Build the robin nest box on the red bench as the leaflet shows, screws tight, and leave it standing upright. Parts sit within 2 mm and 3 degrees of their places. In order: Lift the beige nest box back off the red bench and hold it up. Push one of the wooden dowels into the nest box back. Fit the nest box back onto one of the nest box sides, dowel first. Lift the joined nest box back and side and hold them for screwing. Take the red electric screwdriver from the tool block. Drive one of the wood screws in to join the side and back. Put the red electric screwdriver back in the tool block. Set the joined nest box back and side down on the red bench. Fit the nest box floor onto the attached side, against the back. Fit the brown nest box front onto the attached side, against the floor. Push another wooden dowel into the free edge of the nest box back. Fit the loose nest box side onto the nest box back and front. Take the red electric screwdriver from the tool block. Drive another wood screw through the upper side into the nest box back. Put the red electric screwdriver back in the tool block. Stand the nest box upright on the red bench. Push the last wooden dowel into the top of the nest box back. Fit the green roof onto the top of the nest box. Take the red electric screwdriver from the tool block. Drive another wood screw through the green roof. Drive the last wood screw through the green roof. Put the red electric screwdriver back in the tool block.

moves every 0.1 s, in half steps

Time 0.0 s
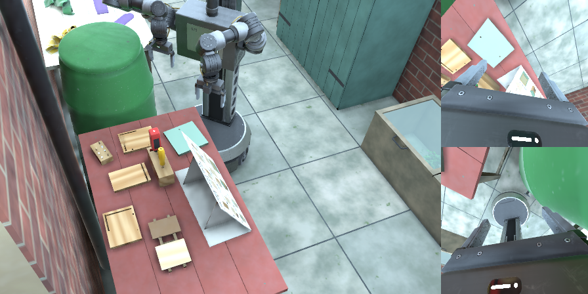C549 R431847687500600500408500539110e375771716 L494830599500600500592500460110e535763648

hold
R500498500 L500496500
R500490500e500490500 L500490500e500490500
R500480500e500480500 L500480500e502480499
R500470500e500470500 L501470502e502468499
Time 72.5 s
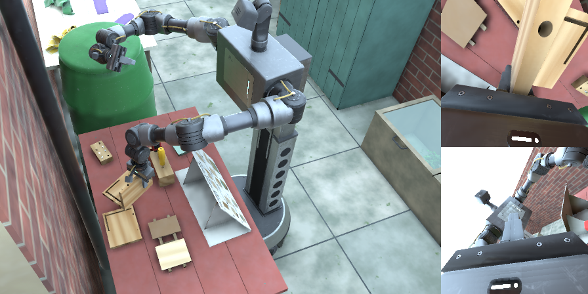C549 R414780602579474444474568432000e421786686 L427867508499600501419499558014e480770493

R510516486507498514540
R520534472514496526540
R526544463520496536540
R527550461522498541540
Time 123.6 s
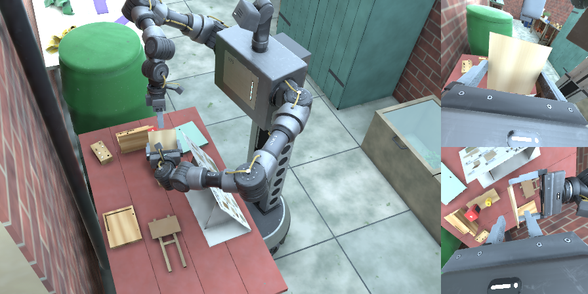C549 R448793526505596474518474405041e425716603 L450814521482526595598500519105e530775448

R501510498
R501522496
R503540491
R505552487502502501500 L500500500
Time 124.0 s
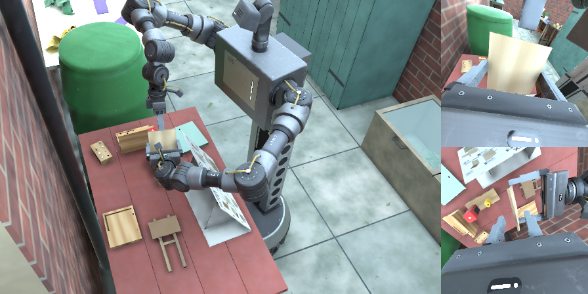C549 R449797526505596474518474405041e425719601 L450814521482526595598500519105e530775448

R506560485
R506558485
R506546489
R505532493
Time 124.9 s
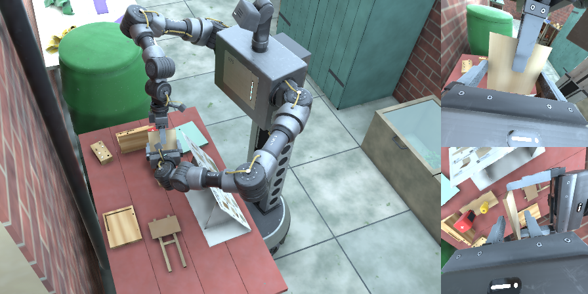C549 R450811522504597475518474405041e423727594 L450814521482526595598500519105e530775448

hold
hold
hold
hold
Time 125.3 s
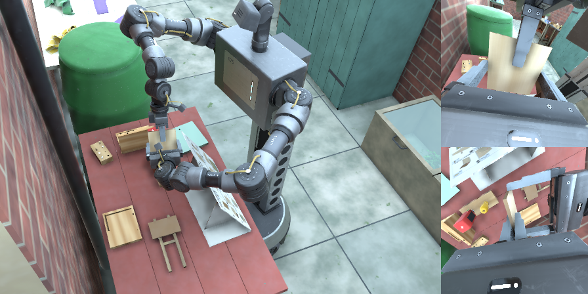C549 R450811522504597475518474405004e423727594 L450814521482526595598500519105e530775448

hold
hold
L500500500500500500510
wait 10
L501498498
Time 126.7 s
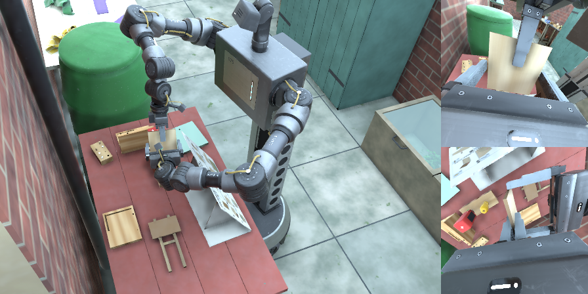C549 R450811522504597475518475405004e423727594 L450814521482526595598500519110e530775448

L502496488
L505492474
L506490466
L508490467
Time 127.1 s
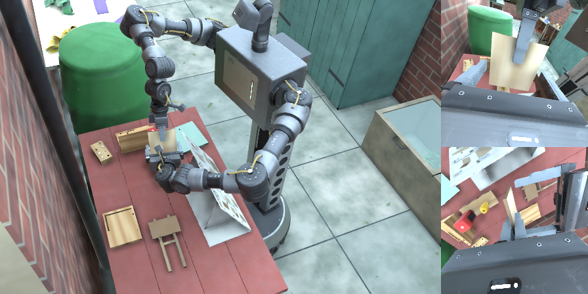C549 R450811522504597475518474405004e423727594 L450813517482526595598500519110e531774447

L507502469
L505518468
L505524476
L502514488
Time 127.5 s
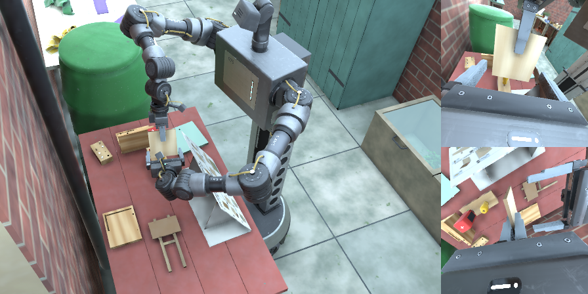C549 R450811522504597475518474405004e423727594 L452815511482526595598500519110e533774446

L501504496
hold
hold
hold
hold
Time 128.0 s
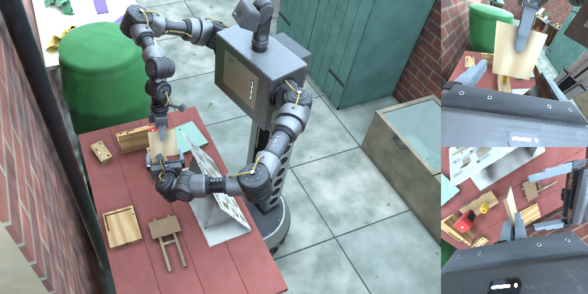C549 R450811522504597475518474405004e423727594 L452816510482526595598500519110e533774446

R485500518500492500500 L498516493495490492500
R466500539501484503500e482492542 L495534483488478481500
R440500570502472505500e471490572 L491560471481462465500
R424498589502462505500e466494592 L489578462475450457500
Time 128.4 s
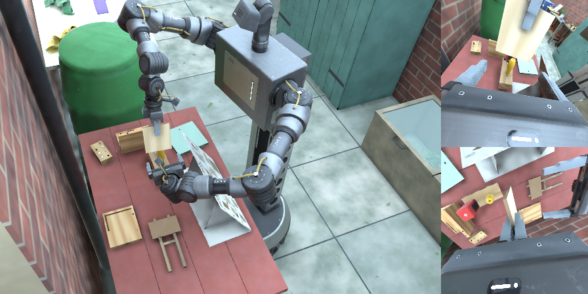C549 R442811531505597477531476408004e420726602 L451824506470538587592486537110e536774445

R413500602502454505500e465498606 L489594453472442449500
R407500606504452506500 L491598450468438448500
R405500606504454508500 L494598447467438445500
R406500604504454508500 L497596445467438445500e470484512
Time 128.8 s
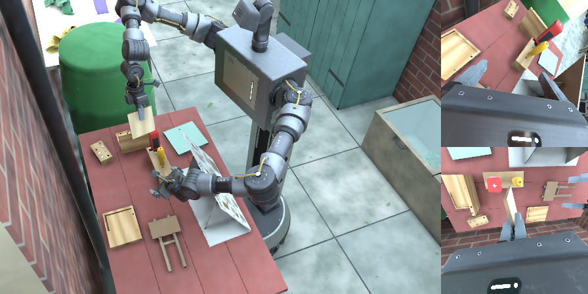C549 R423811553508598481560479423004e414726624 L449844496459568560559469575110e538773444

R409500603504454508500 L499594446468438448500e454488519
R408500605505452508500 L499594444468438448500e438492530
R407502606504454508500 L501594445467438445500
R407500602504454508500 L503590446467440445500
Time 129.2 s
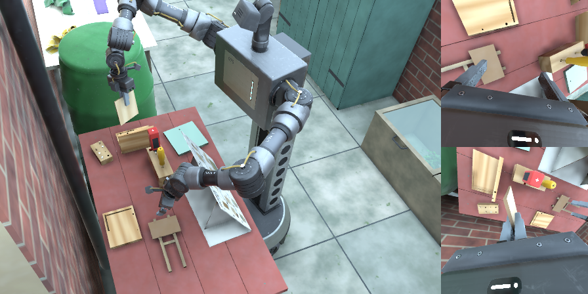C549 R404811574509599486583485446004e413727641 L449863485470592527510475596110e526772449

R406502604504452508500e500514558 L506592449469440446500
R413508598505452508500 L507584452469442450500
R430534579505454508500 L508566462475454459500
R453564553504454508500 L505544476483468472500
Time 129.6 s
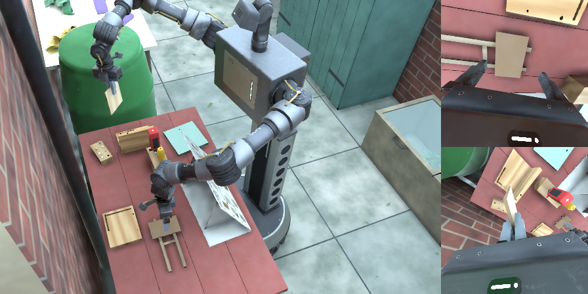C549 R388816592508599491596490475004e412730650 L451879476496600503469496595110e508778464

R475598527504452508500e477560500 L503522486490482486500
R492622510504454508500e470582493 L502508494496494494500
R499636502504454508500e470596484
R500636500503454510500e476594485 L499500502
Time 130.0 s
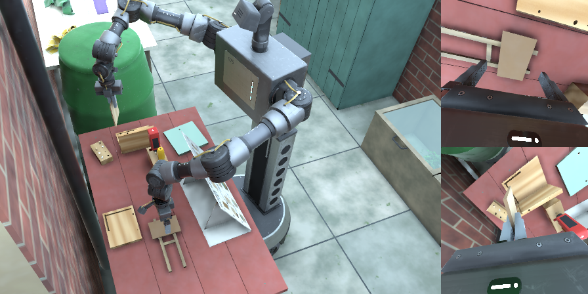C549 R386841594505600496600495508004e407744649 L451881474500600500465500594110e504780469

R500636500501454509500
R502628501502456507500
R502602501502464505500e491570478
R501572498500476504500e495558490
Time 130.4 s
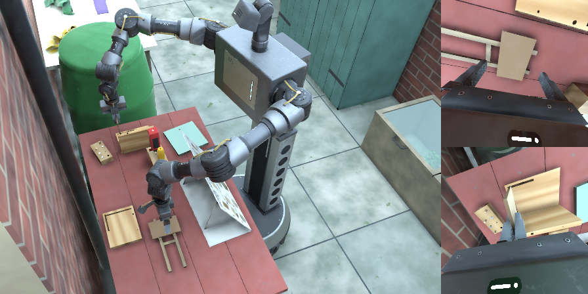C549 R386864594502600499594498535004e404760644 L451880475500600500465500594110e503780469

R501538498499488504500e498530499
hold
hold
hold
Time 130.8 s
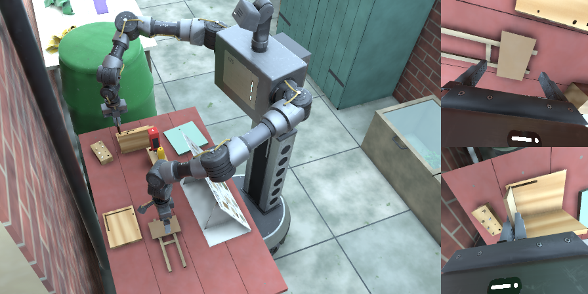C549 R386867594501600498592500538004e404764644 L451880475500600500465500594110e503780470

hold
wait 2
R501498498
hold
hold
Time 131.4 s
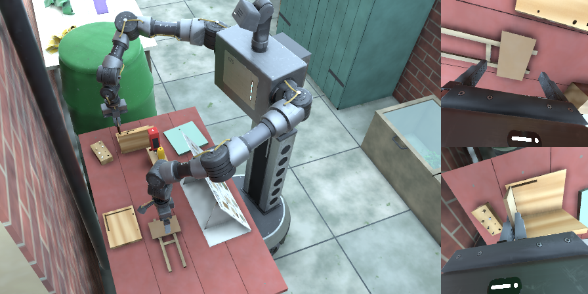C549 R386867594501600498593500538004e404764643 L451880475500600500465500594110e503780470

hold
R501506498
R501514496
R502522494
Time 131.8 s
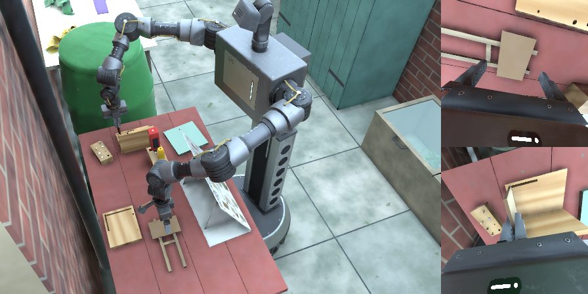C549 R386869594501600498593500538004e404765643 L451880475500600500465500594110e503780470

R503528492
R502526494
R503518497
R501508498
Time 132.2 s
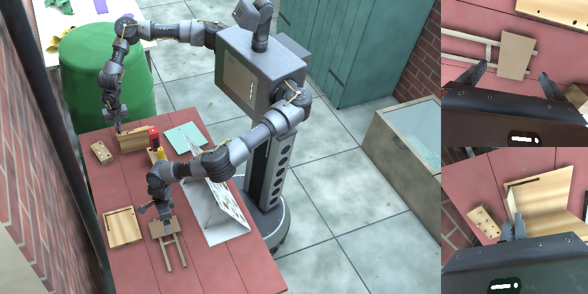C549 R387874593501600498592500538004e404768641 L451881475500600500465500594110e503780470

R500502500502500501500
hold
hold
R502500501
R502500501498500499500
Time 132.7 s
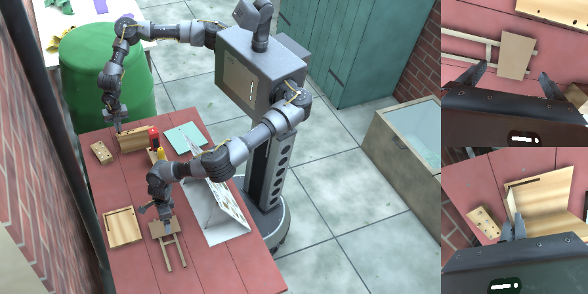C549 R386874593501600499592500538004e404768640 L451881475500600500465500594110e503780470

R502502501
R502504501
R500502500499500502500
hold
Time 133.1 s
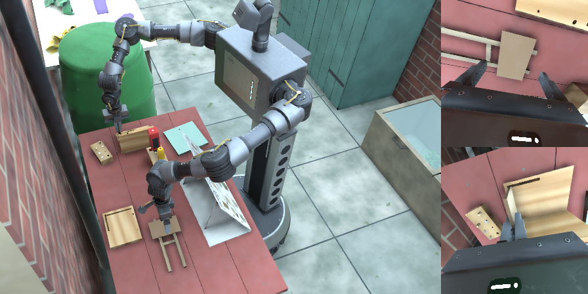C549 R387874593501600498592500538004e404769640 L451880475500600500465500594110e503780470

R498502499
R498502499499500502500
R498502499
R498502499497498503500
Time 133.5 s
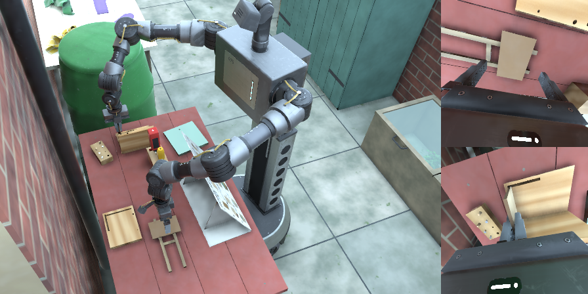C549 R387874592500600498592501538004e404769640 L451880475500600500465500594110e503780470

R496502499
R498500499499500502500
R500502500
R501504498500500500500
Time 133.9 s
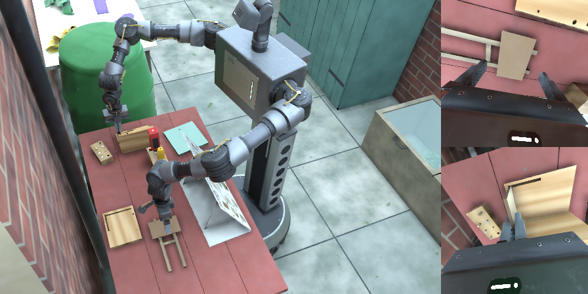C549 R386875593499600497592502538004e404769641 L451880475500600500465500594110e503780470

R500504500501500498500
R502502501500500496500
hold
hold
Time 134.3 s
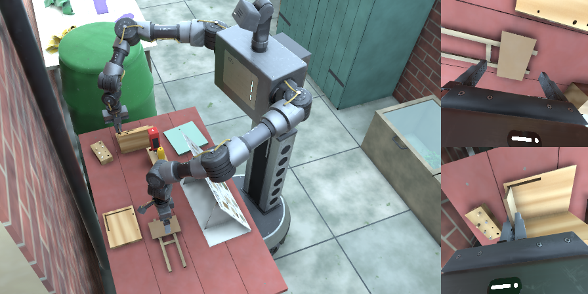C549 R386876592501600497592501538004e404770641 L451880475500600500465500594110e503780470

hold
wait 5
R503500499
R503500497503500499500
R505500493
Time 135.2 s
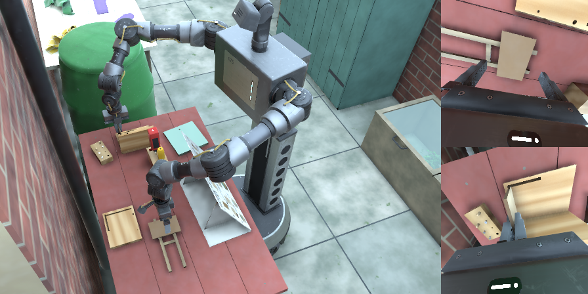C549 R387876592501600498592500538004e404770640 L451880475500600500465500594110e503780470

R503500492
R503500492
R502500494
R501502496502500501500
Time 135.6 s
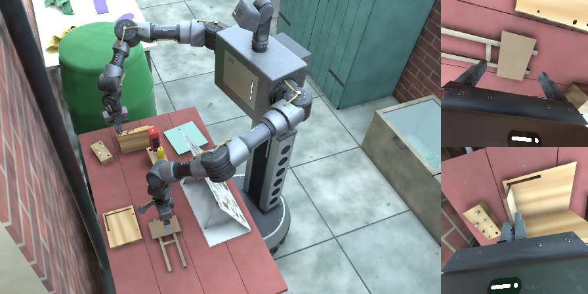C549 R387876591501600499592500538004e404770639 L451880475500600500465500594110e503780470

R501502496
hold
hold
R502502501500500500530
hold
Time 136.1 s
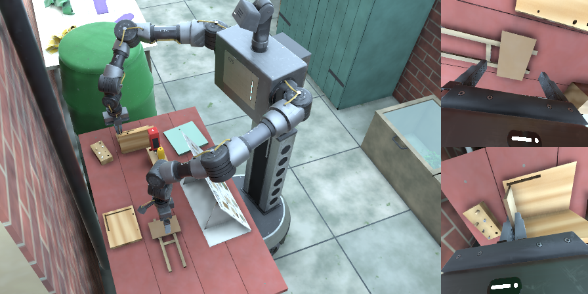C549 R387876591500600500592500538004e404770638 L451880475500600500465500594110e503780470

hold
R500500500
hold
hold
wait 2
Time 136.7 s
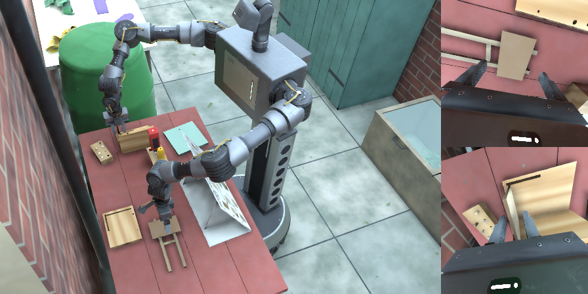C549 R387876591501600500592500538034e404770638 L451880475500600500465500594110e503780470

R500498500
R500486500
R500470500
R500448500
